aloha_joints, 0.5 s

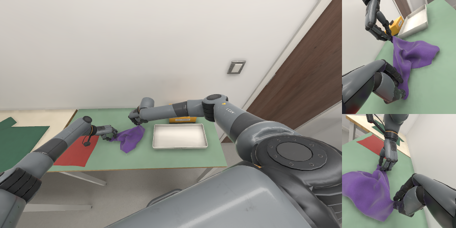R joints 58 30 -81 76 58 -33 17, 621 25 91, -1 -1 -100, 64 77 -1, 0, tips 16 35 123, 24 50 125, 6 46 123, -14 43 56. L joints 47 38 -59 51 106 -51 -73, 618 218 18, -1 0 -100, -31 95 1, 15, tips 16 -30 124, 25 -62 124, 6 -62 125, -13 -40 67. Torso joints 769. Base. Camera 121 -28 738, 59 -23 -78, -36 -93 0
[0.816, 0.656, -1.031, 0.888, 1.855, -0.883, -1.275, 0.16, 0.016, -0.030, 0.124, 0.025, -0.062, 0.124, 0.006, -0.062, 0.125, -0.013, -0.040, 0.067, 1.020, 0.521, -1.421, 1.322, 1.004, -0.574, 0.300, 0.00, 0.016, 0.035, 0.123, 0.024, 0.050, 0.125, 0.006, 0.046, 0.123, -0.014, 0.043, 0.056, 0.769, 0.000, 0.000, 0.000]

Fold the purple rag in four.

[0.787, 0.785, -1.077, 1.125, 1.781, -0.754, -1.009, 0.17, 0.016, -0.030, 0.124, 0.025, -0.064, 0.124, 0.006, -0.064, 0.125, -0.013, -0.040, 0.067, 1.019, 0.524, -1.420, 1.327, 1.001, -0.575, 0.304, 0.00, 0.021, 0.064, 0.110, 0.023, 0.033, 0.117, 0.006, 0.036, 0.116, -0.013, 0.043, 0.056, 0.768, 0.000, 0.000, 0.000]
